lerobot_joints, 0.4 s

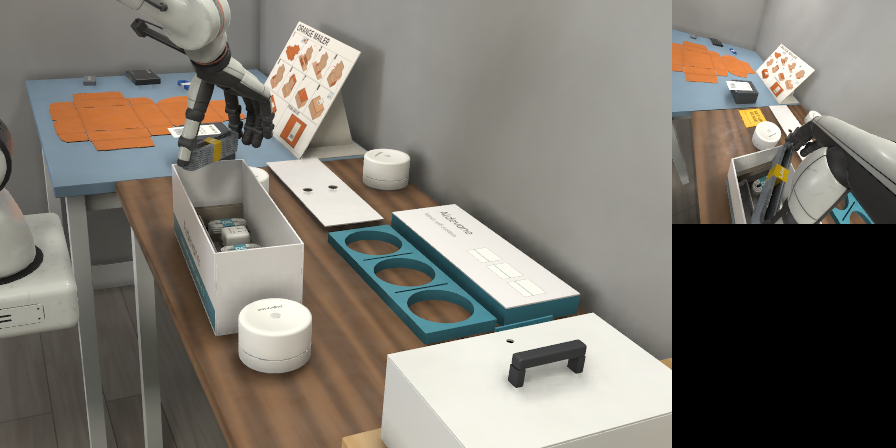R joints 3 -13 132 29 55 -81, 455 117 202, -11 13 -99, 77 64 0, 136, tips 21 -21 173, 30 154 175, 6 150 176, -17 146 173, -39 145 147. Torso joints 472. Base. Camera 119 -1203 655, 37 84 -41, 92 -38 5
{"j1.pos": 3.2, "j2.pos": -13.5, "j3.pos": 131.8, "j4.pos": 29.2, "j5.pos": 55.4, "j6.pos": -81.0, "grip.pos": 100, "thumb_x.pos": 21.3, "thumb_y.pos": -20.5, "thumb_z.pos": 173.0, "index_x.pos": 30.1, "index_y.pos": 154.4, "index_z.pos": 174.7, "middle_x.pos": 5.7, "middle_y.pos": 150.0, "middle_z.pos": 176.4, "ring_x.pos": -17.5, "ring_y.pos": 146.1, "ring_z.pos": 172.7, "little_x.pos": -39.3, "little_y.pos": 144.8, "little_z.pos": 146.9, "t1.pos": 472.5, "forward.pos": 0.0, "left.pos": 0.0, "turn_left.pos": 0.0}

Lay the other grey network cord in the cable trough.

{"j1.pos": 7.4, "j2.pos": -1.0, "j3.pos": 121.0, "j4.pos": 20.6, "j5.pos": 77.9, "j6.pos": -108.9, "grip.pos": 100, "thumb_x.pos": 21.5, "thumb_y.pos": -9.9, "thumb_z.pos": 176.0, "index_x.pos": 29.7, "index_y.pos": 144.9, "index_z.pos": 178.1, "middle_x.pos": 5.7, "middle_y.pos": 149.8, "middle_z.pos": 176.5, "ring_x.pos": -17.5, "ring_y.pos": 145.9, "ring_z.pos": 172.8, "little_x.pos": -39.6, "little_y.pos": 145.6, "little_z.pos": 146.6, "t1.pos": 472.5, "forward.pos": -0.1, "left.pos": 0.0, "turn_left.pos": 0.0}
